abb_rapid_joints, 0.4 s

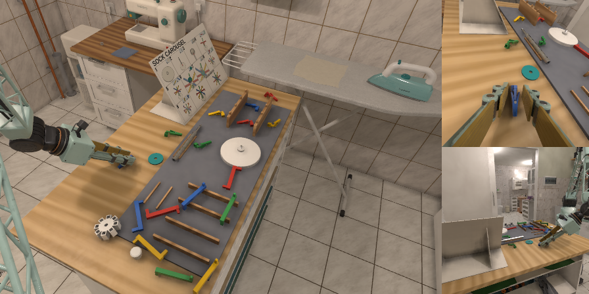R joints -39 43 117 -77 48 144, 733 259 875, 52 -51 -69, -62 -78 10, 34. Torso joints 60. Base. Camera 70 -247 1726, 68 15 -72, 24 -97 3
MoveAbsJ [-39.2,42.9,116.8,-77.4,47.7,143.9], vmax, fine, tool0;
g_MoveTo 34.2;
Set_torso [60.0];
Set_base [0.0,0.0,0.0];

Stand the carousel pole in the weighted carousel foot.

MoveAbsJ [-38.9,42.0,116.5,-76.3,47.6,143.0], vmax, fine, tool0;
Set_base [-0.1,-0.1,0.0];
